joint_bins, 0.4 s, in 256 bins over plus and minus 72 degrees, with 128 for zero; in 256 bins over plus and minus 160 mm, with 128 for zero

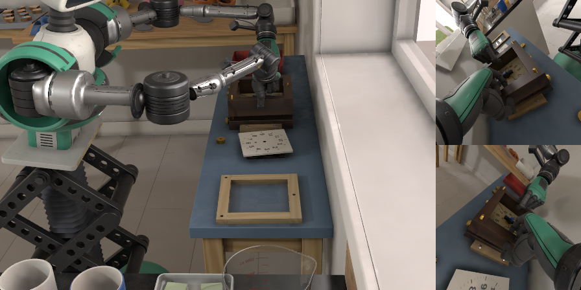R joints 96 11 -90 68 115 -53 -42, 539 138 925, 0 12 -99, 2 99 12, 10, tips 17 28 108, 18 63 109, 7 45 63, -10 42 57, -22 41 52. L joints 97 58 -92 69 134 -81 -85, 544 295 925, 0 -11 -99, 2 99 -11, 10, tips 17 -29 107, 19 -63 109, 6 -45 63, -10 -42 57, -22 -41 51. Torso joints 217. Base. Camera 552 -1283 1552, -9 88 -47, 100 7 -7

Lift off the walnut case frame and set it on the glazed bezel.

131 128 130 129 128 125 130 0 128 128 128 128 128 128 128 128 128 128 128 128 128 128 128 131 128 130 128 127 125 131 0 128 128 128 128 128 128 128 128 128 128 128 128 128 128 128 128 128 128 128
